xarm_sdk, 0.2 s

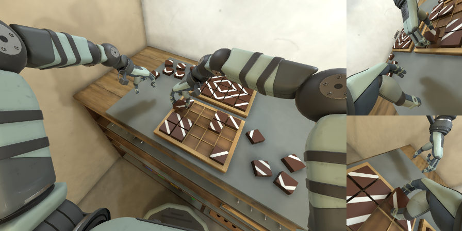R 538 54 81, -15 -6 -99, 36 92 -11, 45, tips 13 11 105, 20 68 105, 5 68 105, -8 36 46. L 584 218 104, 0 0 -100, -71 70 0, 65, tips 13 0 105, 20 -79 105, 6 -78 106, -9 -34 56. Base. Camera 130 14 522, 61 10 -79, 17 -99 0
right.set_servo_cartesian([538.4, 54.1, 81.2, -173.4, -6.6, 157.8])
right.set_gripper_position(475)
right.move_thumb(12.9, 10.6, 104.6)
right.move_index(20.2, 68.2, 105.4)
right.move_middle(5.3, 68.2, 105.3)
right.move_ring(-8.2, 36.0, 46.3)
left.set_servo_cartesian([584.2, 217.8, 103.9, 180.0, 0.2, -134.7])
left.set_gripper_position(688)
left.move_thumb(12.7, -0.4, 104.6)
left.move_index(19.7, -78.6, 105.4)
left.move_middle(5.6, -77.9, 105.7)
left.move_ring(-8.7, -33.5, 55.5)
base.move(0.0, 0.0, 0.0)

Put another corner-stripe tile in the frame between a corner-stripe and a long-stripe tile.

right.set_servo_cartesian([538.5, 52.4, 80.9, -173.4, -6.6, 157.8])
right.set_gripper_position(317)
right.move_thumb(13.7, 27.5, 102.4)
right.move_index(18.9, 60.9, 105.0)
right.move_middle(5.1, 58.8, 103.1)
right.move_ring(-8.2, 35.6, 46.7)
left.set_servo_cartesian([584.5, 216.6, 104.0, 180.0, 0.1, -134.6])
left.set_gripper_position(684)
left.move_thumb(12.8, -0.7, 104.7)
left.move_middle(5.7, -77.7, 105.7)
left.move_ring(-8.7, -33.5, 55.6)
base.move(0.1, 0.1, 0.0)
